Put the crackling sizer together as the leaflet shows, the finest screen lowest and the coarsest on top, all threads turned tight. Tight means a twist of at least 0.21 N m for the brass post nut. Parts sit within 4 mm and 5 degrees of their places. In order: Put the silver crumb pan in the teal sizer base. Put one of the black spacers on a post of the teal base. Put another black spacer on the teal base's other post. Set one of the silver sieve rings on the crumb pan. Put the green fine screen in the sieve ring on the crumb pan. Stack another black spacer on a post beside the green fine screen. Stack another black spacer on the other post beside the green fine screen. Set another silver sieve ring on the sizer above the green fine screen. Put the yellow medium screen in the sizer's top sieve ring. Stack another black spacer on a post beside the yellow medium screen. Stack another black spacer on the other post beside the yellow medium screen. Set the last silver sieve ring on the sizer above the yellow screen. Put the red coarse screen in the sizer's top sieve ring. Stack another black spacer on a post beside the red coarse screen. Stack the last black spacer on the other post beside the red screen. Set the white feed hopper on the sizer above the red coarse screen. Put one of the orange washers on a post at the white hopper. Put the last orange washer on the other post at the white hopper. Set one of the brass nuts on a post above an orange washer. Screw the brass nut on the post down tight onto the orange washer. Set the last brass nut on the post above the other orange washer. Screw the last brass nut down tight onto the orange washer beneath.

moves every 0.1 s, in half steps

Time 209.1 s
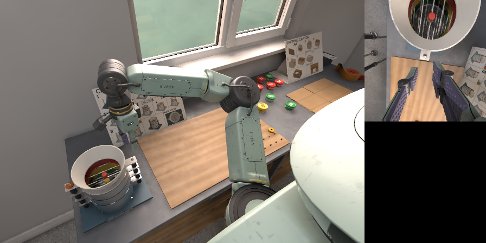C543 R466620353500600501439499579030e549583366

R600526557499510498500
R597528557499510498500
R599530556499508498500
R602530556499510498500
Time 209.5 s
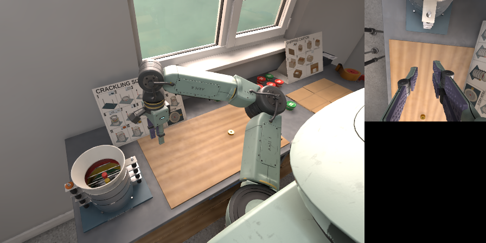C543 R487626365500600500444500583030e571591366

R599530556500510497500e591526475
R599532556502510499500e595504457
R599532556500508500500e590504453
R598528554500508500500e579514456
